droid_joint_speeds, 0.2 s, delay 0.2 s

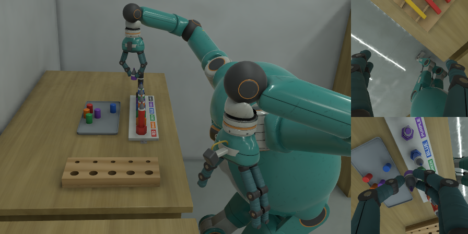R joints 88 107 -34 109 114 -106 -125, 413 -397 177, -3 2 -100, -93 36 4, 15, tips 0 -17 145, 12 14 146, -12 17 146. L joints 112 147 -61 119 -58 107 -49, 239 498 215, 0 0 -100, 57 -82 0, 126, tips 0 75 145, 12 -74 147, -12 -74 147. Torso joints 339. Base. Camera 434 1098 653, -12 -91 -40, -99 11 5

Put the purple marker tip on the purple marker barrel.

[-0.13, 0.39, -0.41, 0.15, 0.02, 0.46, -1.15, 1.00, 0.000, 0.000, 0.000, 0.000, 0.000, 0.000, 0.000, 0.000, 0.000, 0.00, 0.00, 0.00, 0.00, 0.00, 0.00, 0.00, 0.00, 0.000, 0.000, 0.000, 0.000, 0.000, 0.000, 0.000, 0.000, 0.000, 0.000, 0.000, 0.000, 0.00]
